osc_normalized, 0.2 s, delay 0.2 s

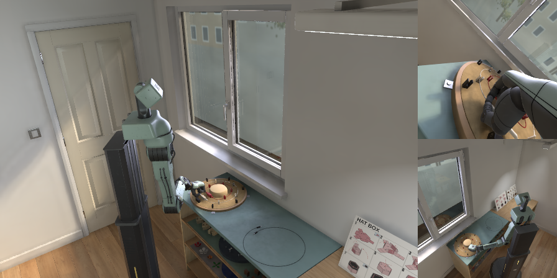R 192 563 25, 21 11 -97, 60 77 22, 0, tips 23 50 128, 26 61 129, 8 54 76, -13 51 67. Base. Camera 434 -1442 1381, -7 91 -41, 100 5 -6

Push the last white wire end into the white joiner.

[0.010, 0.002, -0.012, 0.000, 0.000, 0.000, 1.00, 0.000, 0.000, 0.000, 0.000, 0.000, 0.000, 0.000, 0.000, 0.000, 0.000, 0.000, 0.000, 0.000, 0.000, 0.000]
